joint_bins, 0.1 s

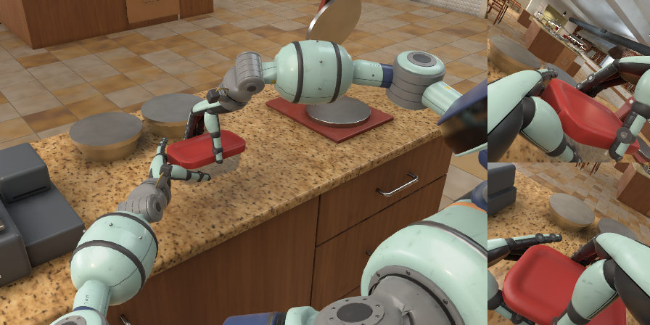R joints 101 14 -93 74 -108 68 -114, 676 25 148, -2 16 -99, 100 4 -2, 96, tips 15 -8 124, 21 105 125, 4 101 126, -13 101 121. L joints 69 43 -76 91 -85 9 -127, 668 55 119, 7 -95 -29, -99 -4 -10, 94, tips 6 -10 126, 26 -142 99, 1 -96 126, -16 -92 124. Torso joints 370. Camera -137 524 700, 68 -51 -53, -60 -80 -1

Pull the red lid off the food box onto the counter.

129 128 129 128 129 129 127 214 128 128 128 128 128 128 128 128 128 128 128 128 128 128 128 128 128 128 128 211 128 128 128 128 128 128 128 128 128 128 128 128 128
